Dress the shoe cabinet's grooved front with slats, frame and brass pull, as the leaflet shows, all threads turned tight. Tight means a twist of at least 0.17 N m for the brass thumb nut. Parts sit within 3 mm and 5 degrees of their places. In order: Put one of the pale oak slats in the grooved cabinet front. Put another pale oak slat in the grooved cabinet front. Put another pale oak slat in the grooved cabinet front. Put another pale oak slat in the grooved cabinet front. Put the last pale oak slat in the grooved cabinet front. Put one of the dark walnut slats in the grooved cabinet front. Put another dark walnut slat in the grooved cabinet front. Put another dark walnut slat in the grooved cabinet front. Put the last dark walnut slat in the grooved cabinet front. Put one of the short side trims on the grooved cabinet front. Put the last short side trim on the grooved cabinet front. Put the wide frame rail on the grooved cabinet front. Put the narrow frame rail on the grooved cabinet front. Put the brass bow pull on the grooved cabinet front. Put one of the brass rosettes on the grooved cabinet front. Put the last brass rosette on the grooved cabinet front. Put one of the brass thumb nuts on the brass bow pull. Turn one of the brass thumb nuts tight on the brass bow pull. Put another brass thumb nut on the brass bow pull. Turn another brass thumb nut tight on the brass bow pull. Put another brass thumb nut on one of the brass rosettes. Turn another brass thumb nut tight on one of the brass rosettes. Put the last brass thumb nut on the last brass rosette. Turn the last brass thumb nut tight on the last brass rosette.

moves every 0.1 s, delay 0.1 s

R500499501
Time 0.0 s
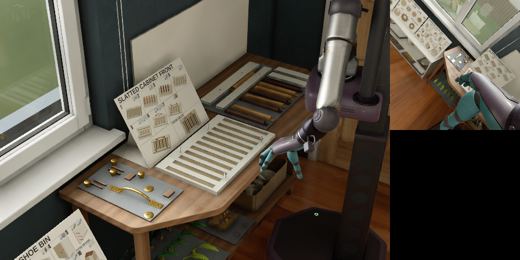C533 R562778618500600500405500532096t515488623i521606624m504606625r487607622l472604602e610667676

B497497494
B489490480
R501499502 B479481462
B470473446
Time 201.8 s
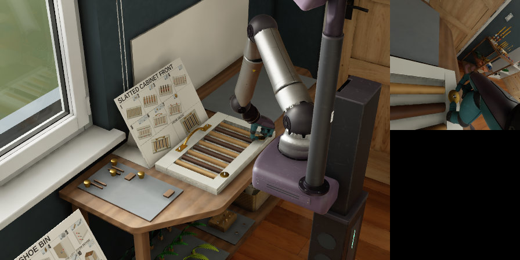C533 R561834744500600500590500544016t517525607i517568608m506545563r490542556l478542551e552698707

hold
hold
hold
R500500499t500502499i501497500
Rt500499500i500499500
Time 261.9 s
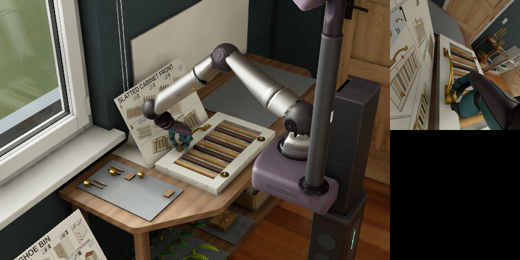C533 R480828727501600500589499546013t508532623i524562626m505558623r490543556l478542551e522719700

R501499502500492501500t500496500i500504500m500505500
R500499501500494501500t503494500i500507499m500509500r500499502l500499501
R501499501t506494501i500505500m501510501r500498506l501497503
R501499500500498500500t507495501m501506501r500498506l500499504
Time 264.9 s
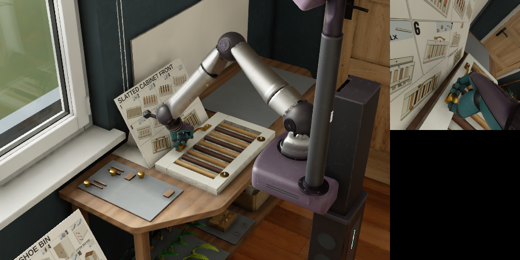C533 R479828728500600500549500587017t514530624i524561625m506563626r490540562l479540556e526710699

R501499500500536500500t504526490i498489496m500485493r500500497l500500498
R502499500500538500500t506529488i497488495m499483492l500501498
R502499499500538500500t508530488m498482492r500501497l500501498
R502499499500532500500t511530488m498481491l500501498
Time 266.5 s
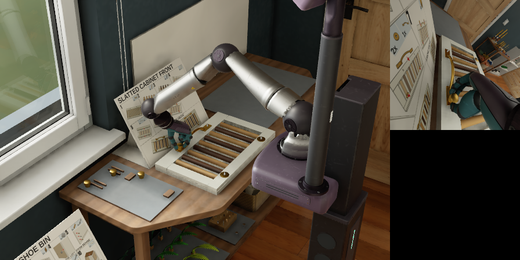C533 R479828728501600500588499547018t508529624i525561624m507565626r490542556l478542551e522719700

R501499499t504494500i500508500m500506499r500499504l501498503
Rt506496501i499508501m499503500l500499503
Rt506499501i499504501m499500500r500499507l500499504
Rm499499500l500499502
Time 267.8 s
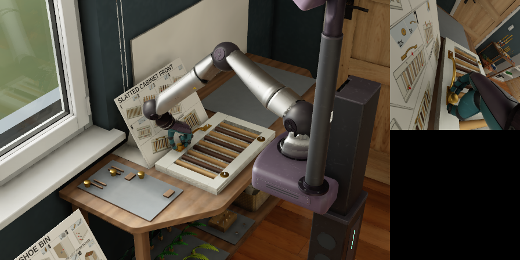C533 R479828728501600500585499553029t515525625i524569625m506569626r490541566l478539559e522718700

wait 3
R501493499
R500482498
R495474489501497501500t500499500i500502500m500502500
R485472474503492503500
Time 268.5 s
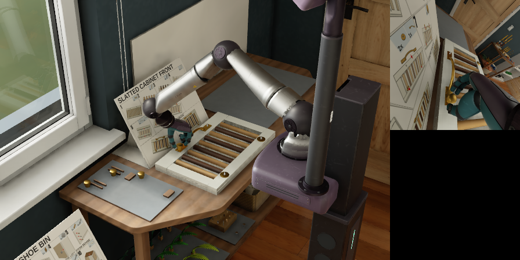C533 R479823727500600501584500554030t515525625i524569625m506569626r490541566l478539559e523715699

R476478458504487504500
R468487447505484506500t500499500
R465494442506482506500
R463499441506482507500
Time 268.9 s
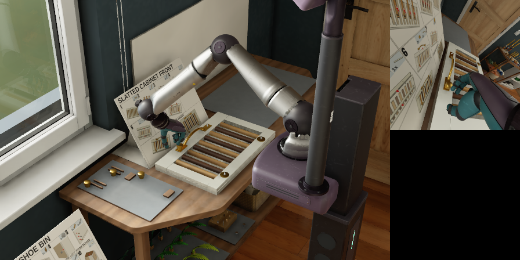C533 R469818712494600505574501567032t515524625i524571625m506571626r490541566l478539559e519708692

R460499443506481507500
R457500447506481507500
R452500452505481508500
R447500458505481508500
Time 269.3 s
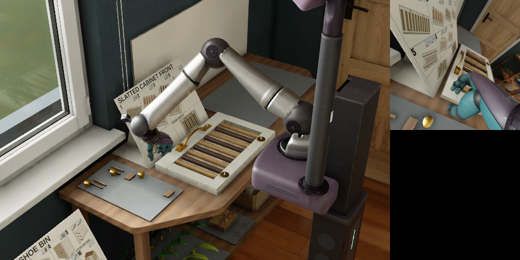C533 R454818694485598510558501582032t515523625i524571625m506571626r490541566l478539559e511708681

R443500465504480509500
R439500472504480509500
R437500479504481509500
R435499485503481509500
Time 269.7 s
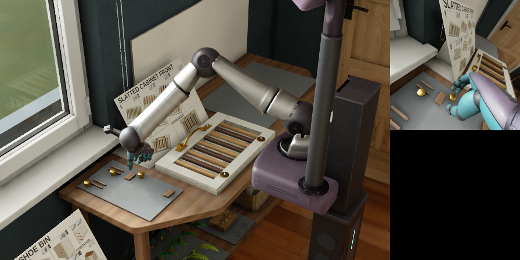C533 R433818683473596510538501593032t515523625i524571625m506571626r490541566l478539559e504713672

R434499489503482509500
R433499491503482509500
R437505492503483509500
R443515494502484508500
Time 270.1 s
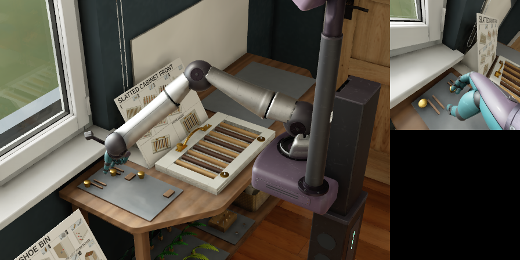C533 R410819679463593506518501598032t515523625i524571625m506571626r490541566l478539559e498722666

R457524496502488507500
R475529498
R490525500501496503500
R499516501
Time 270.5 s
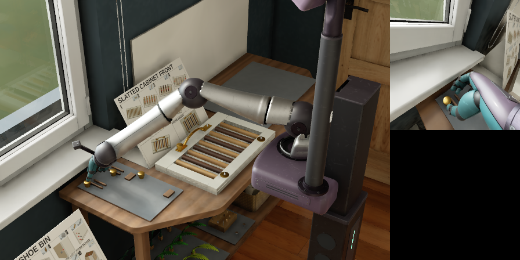C533 R399827678457590503507500600032t515523625i524571625m506571626r490541566l478539559e495734662

hold
hold
hold
hold
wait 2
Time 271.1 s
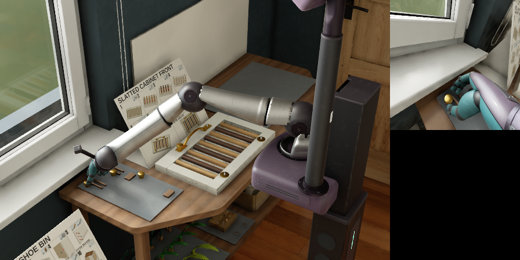C533 R399829678456590503506500600032t515523625i524571625m506571626r490541566l478539559e495735662

R502498501
hold
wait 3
R498504500500501500500
R496510501
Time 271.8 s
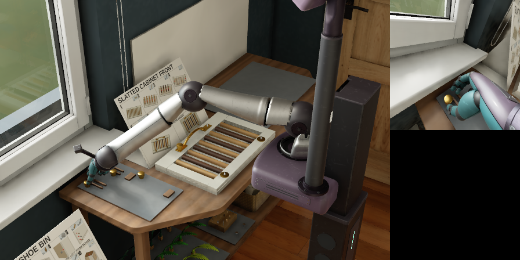C533 R399829678456590503506500600032t515523625i524571625m506571626r490541566l478539559e495735662

R494514501499501500500
R494514501
R496509500
hold
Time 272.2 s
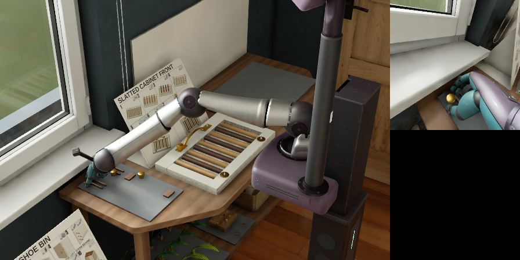C533 R396833678457590503507500600032t515523625i524571625m506571626r490541566l478539559e494742660

hold
Rt500506500i500495500m500499500
hold
Rt500506500i500495500
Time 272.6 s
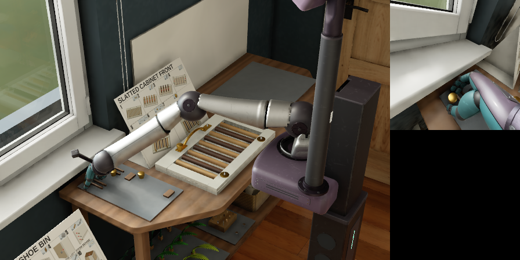C533 R396834678457590503507500600029t515526625i524568625m506571626r490541566l478539559e494742659

Rt500505500i500495500
Rt500505499i500495500
Rt500501500i500499500
Rt501506498i499498499m500496498
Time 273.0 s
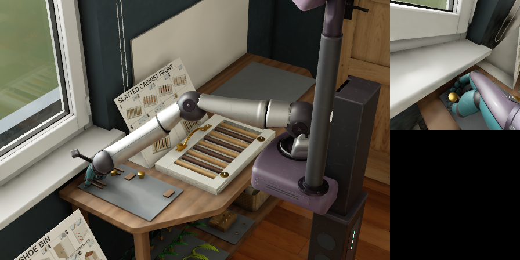C533 R396834678457590503507500600023t515530625i525564626m506571626r490541566l478539559e494742659

Rt501511497i498495498m500493498r500500497l501501498
Rt502515495i498493497m500492497
R503495500t502513496i499492497r500500497l501501497
R505491500i499490498m499495499r500500497
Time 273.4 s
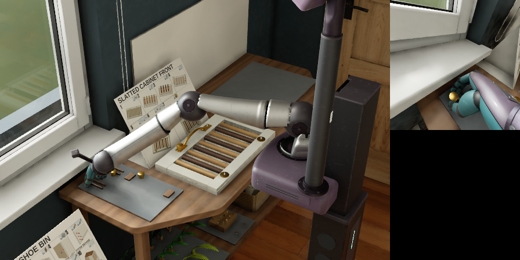C533 R396834679457590503507500600019t514533624i524566625m507568624r490541563l479540557e494742660

R508486500i499490498l500500498
R509482500r500500497l500500498
R507475500m500497499r500500497l500500498
R506469500
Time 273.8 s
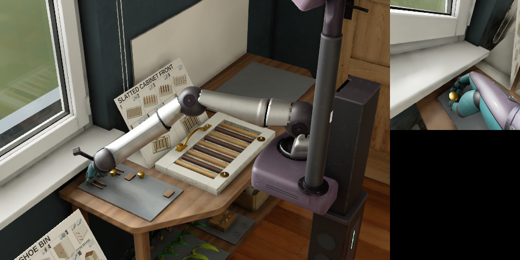C533 R398830678456590503507500600018t515533624i524565626m506566625r490541560l479540555e495736662

R516463502500497500500r500501497l500501498
R532463505500493500500
R550472508500488500500
R563484511500485500500r499501499l500501498
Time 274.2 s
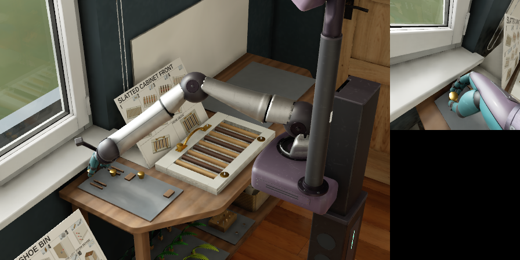C533 R404819679456590501503500600018t515533624i524565626m506566625r490541557l479541553e500719669

R570495511500483500500
R572499512500482500500
R572500514500482499500i498490497m500498499r500501499
R571500519499482499500
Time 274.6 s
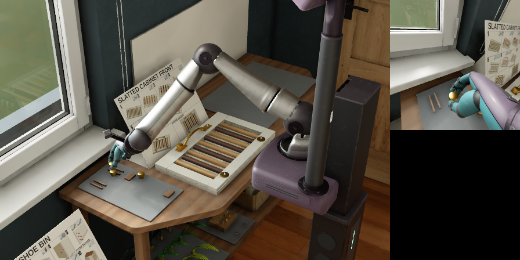C533 R429816683456590492481499598018t515533624i524565626m506567625r490542556l478542551e512703678

R569500525499482499500
R567500531499481499500
R562500537499481500500
R558499543500481500500e564497551
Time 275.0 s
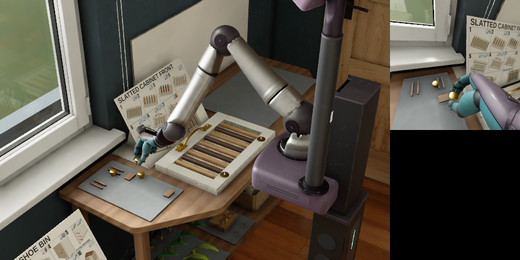C533 R449817691459590484463500593018t514533624i524565626m506567624r490543556l478542551e527695690

R553499549500481500500
R548499554500481500500
R544499557499482500500
R541500559500482500500
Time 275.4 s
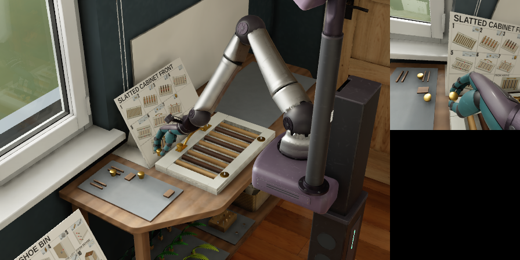C533 R468817709465590474442501581018t514533624i524565626m506567624r490543556l478542551e551697707

R540499560500483501500
R540499561500482501500
R541499561500483501500
R541499561500483500500
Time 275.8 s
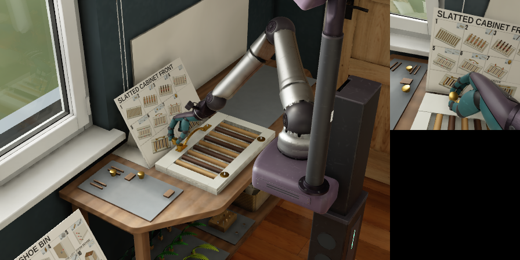C533 R479817726470590468428501569018t514533624i524565626m506567624r490543556l478542551e579708717

R540499561500483500500
R540499561500483500500
R540499560500483501500
R540500559500483501500
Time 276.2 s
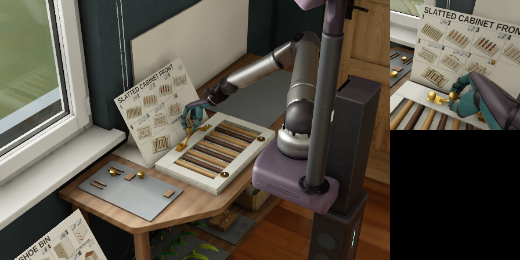C533 R493817747477590463416501554018t514533624i524565626m506567624r490543556l478542551e596725720

R538504556500483501500
R535509551500484500500
R526517536500488500500
R516522521
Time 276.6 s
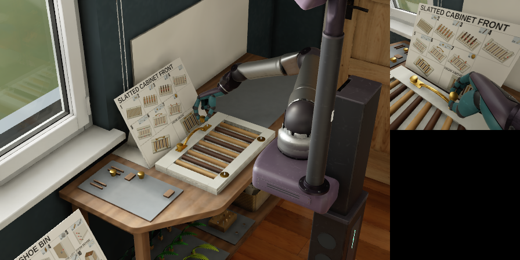C533 R505819766484590459407500537018t514533624i524565626m506567624r490543556l478542551e596739722

R507518508500497500500
hold
hold
Ri498489496m500499500
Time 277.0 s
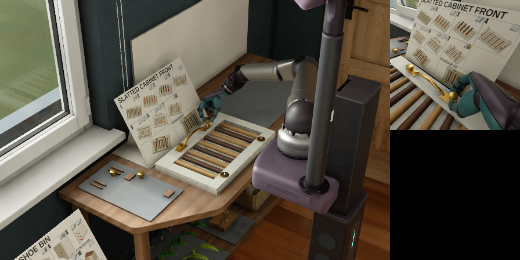C533 R508824769486590458406500533018t514533624i524565626m506567624r490543556l478542551e593744722

hold
hold
hold
hold
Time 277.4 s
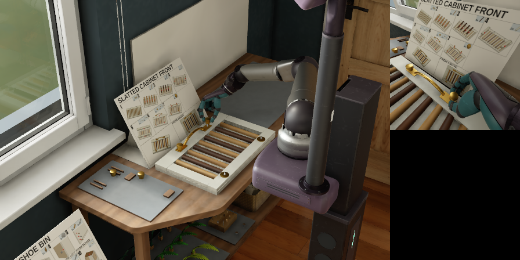C533 R508824770486590458406500533018t514533624i524564625m506567625r490543556l478542551e593743722

R499499498
hold
hold
R500498498
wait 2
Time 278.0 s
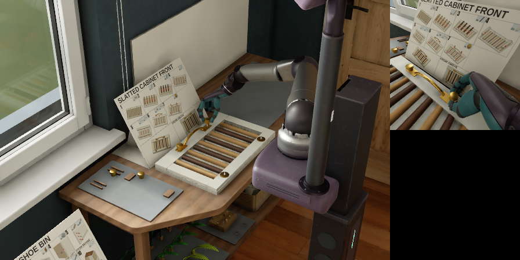C533 R508824769486590458406500533018t514533624i524564625m506567625r490543556l478542551e593743722

hold
Re496494501
hold
Re483479502
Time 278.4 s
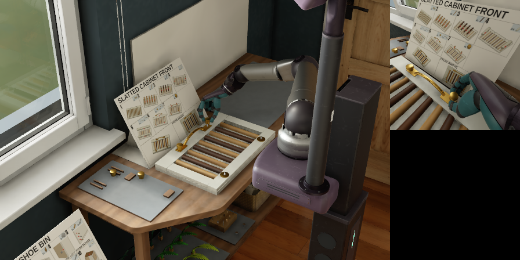C533 R508824769486590458406500533018t514533624i524564625m506567625r490543556l478542551e593742722

Re478474503
R500499499e474470502
Rt504512497e475476501
Re475479500
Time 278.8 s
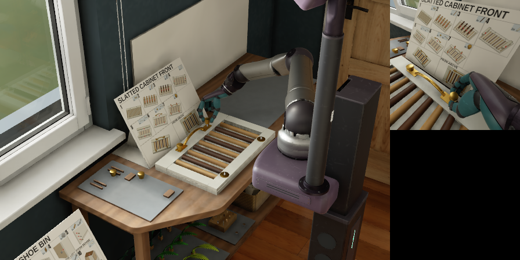C533 R508824769486590458406500533018t514532624i524564625m506567625r490543556l478542551e586733723

Re474481499
R500498499e471481498
Re470483497
Re469486497
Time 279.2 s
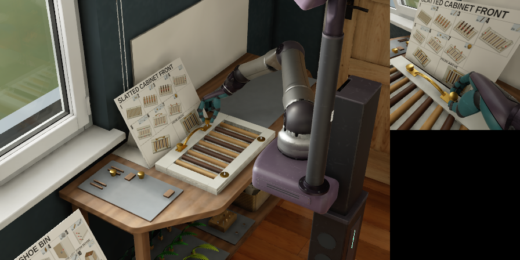C533 R508824769486590458406500533018t515532624i524564625m506567625r490543556l478542551e577727722

Re474490497
hold
hold
hold
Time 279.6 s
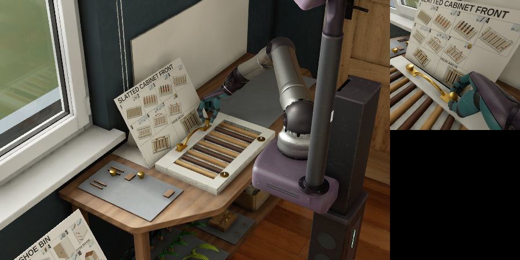C533 R508824769485590458406500533018t515532624i524564625m506567625r490543556l478542551e570724721

hold
R500501499
R500504500
R500506500
R500506500
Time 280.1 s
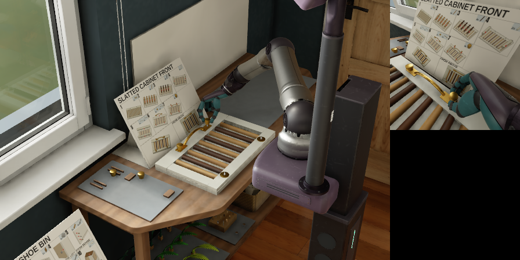C533 R508825769486590458406500533018t515532624i524564625m506567625r490543556l478542551e570725722

hold
hold
Rt501512496i499490497m500496498
hold
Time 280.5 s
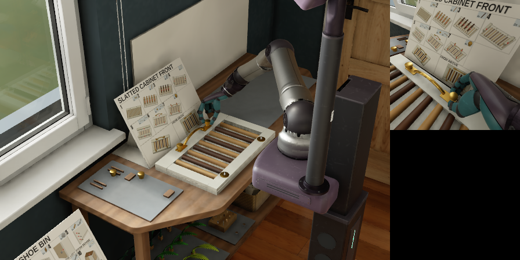C533 R508827769486590458406500533018t515531624i524564625m506565624r490543556l478542551e570727722

hold
R500499499t501507499i499495499m500499500
Rt500501500i500501500m500501501
Rt500498500i500503500m500503501
R500499499t500496500i500505500m500505500
hold
Ri500501500m500499500
